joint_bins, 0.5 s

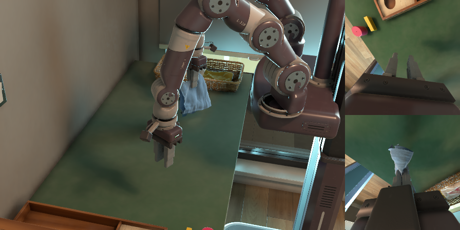R joints -7 37 4 125 3 14 -53, 384 -147 969, 0 1 -100, 83 -56 -1, 6. L joints 27 36 7 119 1 18 -148, 369 347 972, 0 0 -100, 86 -51 0, 28. Torso joints 798. Base. Camera 127 1312 1744, 19 -83 -53, -97 -24 2

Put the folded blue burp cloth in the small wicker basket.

167 124 132 132 133 125 135 15 128 128 128 128 128 128 128 75 128 128 128 128
